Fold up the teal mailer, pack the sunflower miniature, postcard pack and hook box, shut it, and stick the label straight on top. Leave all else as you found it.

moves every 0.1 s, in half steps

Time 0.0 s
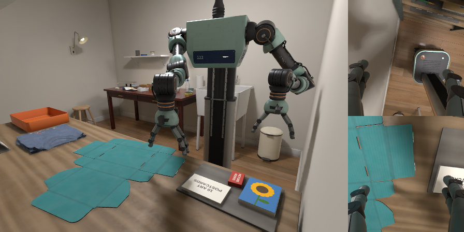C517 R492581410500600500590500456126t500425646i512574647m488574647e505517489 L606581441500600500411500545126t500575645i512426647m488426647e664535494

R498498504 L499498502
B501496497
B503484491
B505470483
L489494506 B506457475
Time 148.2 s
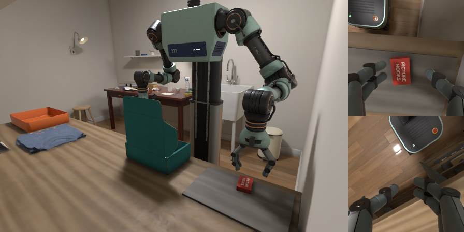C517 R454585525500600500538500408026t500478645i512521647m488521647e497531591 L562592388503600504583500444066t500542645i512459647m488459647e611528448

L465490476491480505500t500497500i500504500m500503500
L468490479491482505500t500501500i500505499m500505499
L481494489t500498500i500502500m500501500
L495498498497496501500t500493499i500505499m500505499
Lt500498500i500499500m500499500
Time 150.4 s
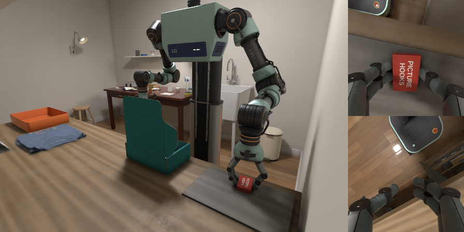C517 R454585525500600500538500408026t500478645i512521647m488521647e497531591 L558603387500600500588500452044t500531646i512469646m488470646e603533452

Lt500487496i500509498m500509498
Lt500486496i500511498m500511498
Lm500511498
Lt500487497i500511498m500511498
L499494502t500486497i500511498m500512498
L499480502
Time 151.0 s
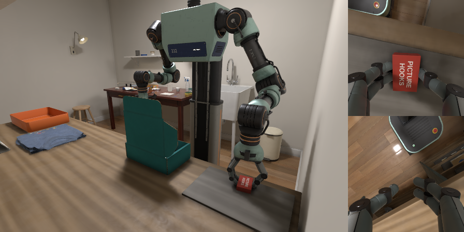C517 R454585525500600500538500408026t500478645i512521647m488521647e497531591 L558603387500600500588500452040t500528645i512471646m488472646e603533452

L499462502t500486496
L495442507
L485432515
L461444533
L439462549
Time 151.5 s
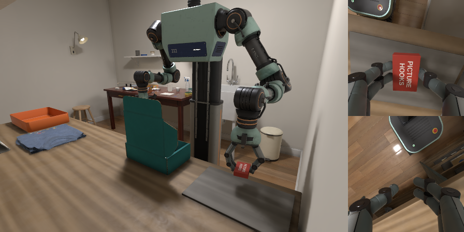C517 R454585525500600500538500408026t500478645i512521647m488521647e497531591 L554590390500600500588500452040t500528645i512471646m488472647e606532451

L426472559
L425478561
L425480561
L425480556
L420482548
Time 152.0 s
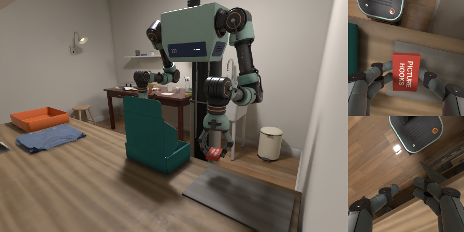C517 R454585525500600500538500408026t500478645i512521647m488521647e497531591 L533583406500600500588500452040t500528645i512471646m488472647e584543465

L416488533
L410494506
L415500484
L449502482
hold
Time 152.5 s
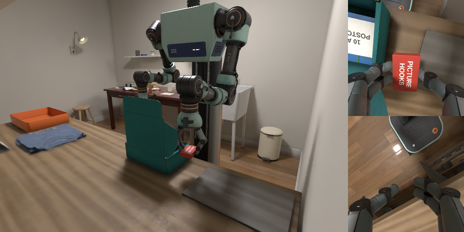C517 R454585525500600500538500408026t500478645i512521647m488521647e497531591 L512582407501600500588500452040t500528645i512471646m488472647e558543469

hold
hold
hold
hold
B499496500
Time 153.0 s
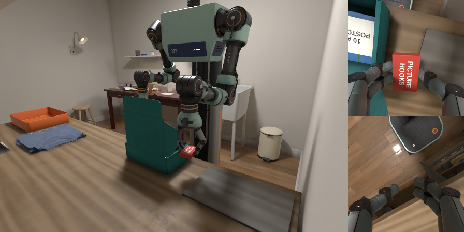C517 R454585525500600500538500408026t500478645i512521647m488521647e497531591 L512582407500600500588500452040t500528645i512471646m488472647e558543469

B496486500
B493472500
B490459500
B487449500
B486446500
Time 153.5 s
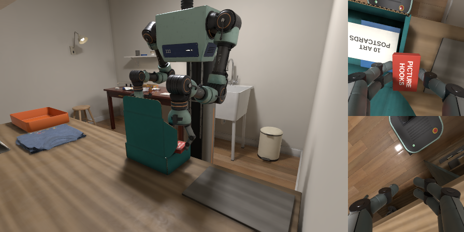C517 R443585538500600500539500408026t500478645i512521647m488521647e485530606 L501583421500600500588500452040t500528645i512471646m488472647e547543483

B486448501
B488455501
B491465500
B495479500
hold
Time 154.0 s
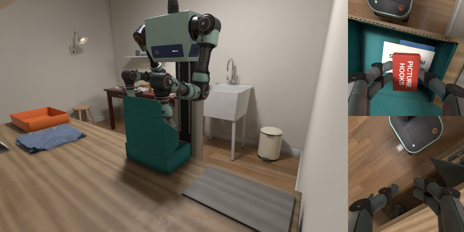C517 R428585557500600500539500408026t500478645i512521647m488521647e472531623 L487582440500600499588499452040t500528645i512471646m488472647e533543501

L504502495
hold
hold
hold
hold
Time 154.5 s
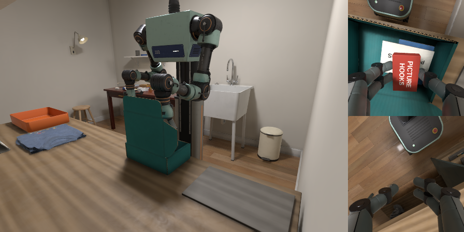C517 R429585556500600500539500408026t500478645i512521647m488521647e472531623 L488583439500600500588500452040t500528645i512471646m488472647e533543501

hold
hold
hold
L500526491500502500500
L495554487
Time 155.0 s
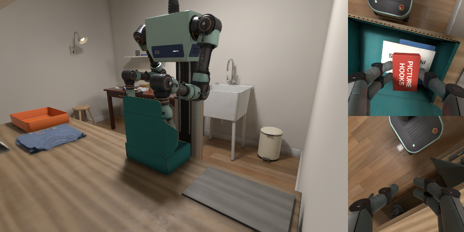C517 R429585556500600500539500408026t500478645i512521647m488521647e471531623 L487585438500600500588500452040t500528645i512471646m488472647e533543501

L496558489500502500500
L496548494
L499538497
L502526501499500502500t500490497i500509498m500509497
L503512503t500497499i500503499m500503499
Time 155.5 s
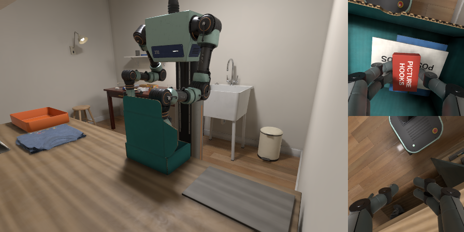C517 R429585556500600500539500408026t500478645i512521647m488521647e472531623 L486598436500600500587500451040t500528645i512471646m488472647e534543499

L502502501t500501500i500499500m500499500
Lt500502500i500498500m500498500
Lt500503500i500496500m500496500
Lt500504500i500496500m500496500
Lt500504500i500496500m500496500
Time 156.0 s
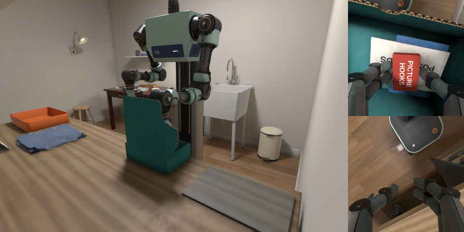C517 R429585556500600500539500408026t500478645i512521647m488521647e472531623 L486598436500600500587500451048t500533645i512467646m488467646e534543499

hold
L501492503t500502500
L504466506
L509438510
L510428513
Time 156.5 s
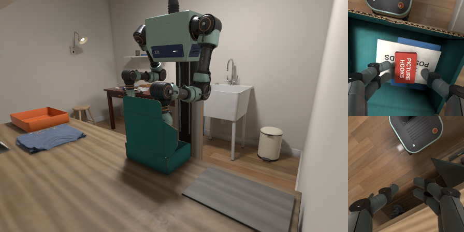C517 R429585556500600500539500408026t500478645i512521647m488521647e472531623 L487589437500600500587500451052t500535645i512466646m488466646e534543500

L515432515500498500500t500496500i500504500m500504500
L541462536501490498500t500488500i500512500m500512500
L571498558501482498500
L585508570500478500500t500499500i500501500m500501500
L585504575498478499500t500496499i500503499m500504499
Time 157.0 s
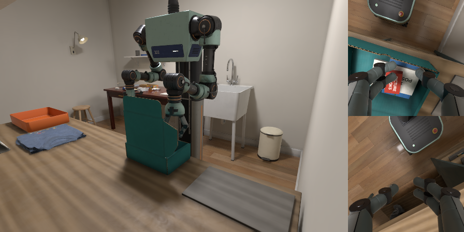C517 R429585556500600500539500408026t500478645i512521647m488521647e471531623 L502583451500600499593500463035t500527645i512474646m488474646e546545511

L582502576498478499500t500497500i500503500m500503500
L577504578501478498500t500495499i500504499
L571512577503480499500t500492498i500507499m500507499
L569518581502482501500t500499501i500502501m500502501
L567504582502484501500t500498500i500501500m500502499
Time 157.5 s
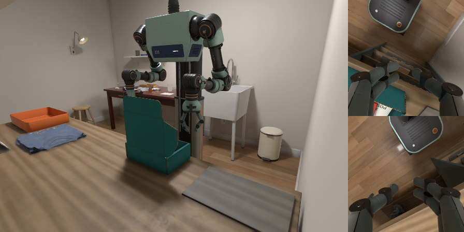C517 R429585556500600500539500408026t500478645i512521647m488521647e471531623 L523586473500600500598499482023t500520644i512480646m488480646e571538531

L559488579502484501500t500493498i500505499m500506498
L535488548t500502500i500500501m500499500
L511496516t500503501i500499501
hold
L497500497
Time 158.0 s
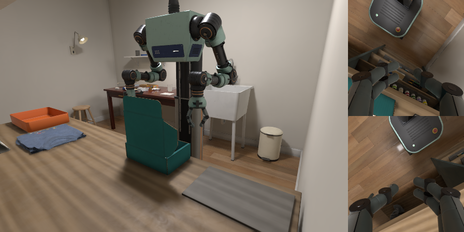C517 R429585556500600500539500408026t500478645i512521647m488521647e472531623 L529584481500600500599500487025t500522645i512480647m488480646e581530541

hold
hold
hold
L501500498500498500500
hold
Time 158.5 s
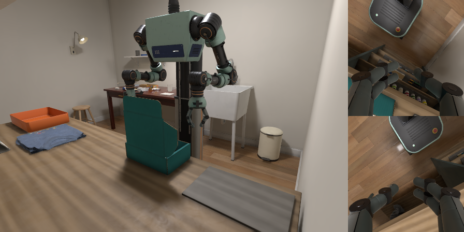C517 R429585556500600500539500408026t500478645i512521647m488521647e472531623 L529584481500600500599500488025t500522645i512479647m488479646e581530540

hold
L500500500
hold
B500503500
B499514500
B497528500
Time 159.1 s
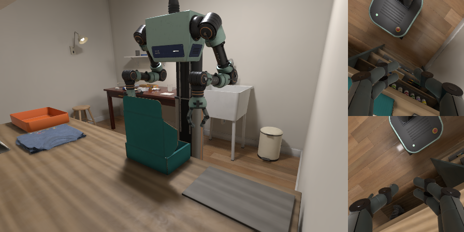C517 R430585556500600500539500408026t500478645i512521647m488521647e473531622 L530584480501600500599499488025t500522645i512479647m488479646e584530539

B496541500
B495551500
B494558500
B494559500
B494556500
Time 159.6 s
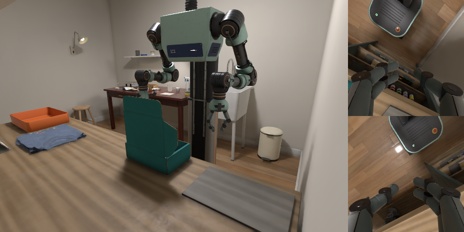C517 R455584540500600500539500408026t500478645i512521647m488521647e498531607 L555585465500600500599500488025t500522645i512479647m488479646e608530524

B495549500
B496540500
B498526500
B499512500
hold
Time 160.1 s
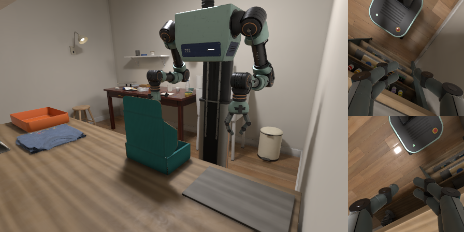C517 R472584530499600500539501408026t500478645i512521647m488521647e513531598 L572585455500600501599501488025t500522645i512479647m488479646e623531515

hold
hold
hold
hold
hold
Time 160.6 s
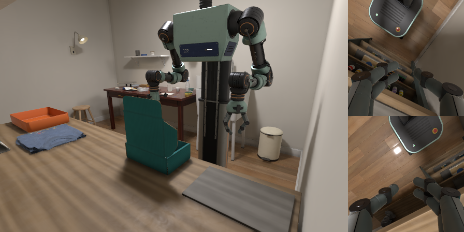C517 R470585531500600500539500408026t500478645i512521647m488521647e513531598 L570584456500600500599500488025t500522645i512479647m488479646e623530514

hold
hold
R484478467498516490500 L466476478507486503500
R472454429497530483500 L436454456516470509500
R465446412494534480500 L424446444519466513500
